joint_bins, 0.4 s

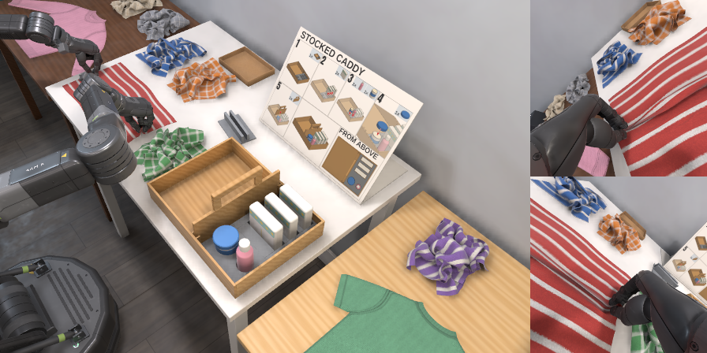R joints 114 23 -105 103 63 -73 87, 549 -33 866, 0 0 -100, 100 0 0, 0, tips 15 38 125, 25 49 125, 6 52 126, -10 41 58, -21 40 53. L joints 104 64 -92 107 65 -65 49, 558 305 867, 0 0 -100, -100 0 0, 0, tips 14 -38 125, 24 -51 126, 6 -51 126, -9 -40 58, -21 -41 53. Torso joints 177. Base. Camera 200 -1038 1805, 41 51 -76, 78 -63 1

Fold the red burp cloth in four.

131 128 131 127 132 126 125 0 128 128 128 128 128 128 128 128 128 127 129 127 128 129 127 131 128 130 128 132 124 126 0 128 128 128 128 128 128 128 128 128 127 127 128 128 127 127 128 128 128 128
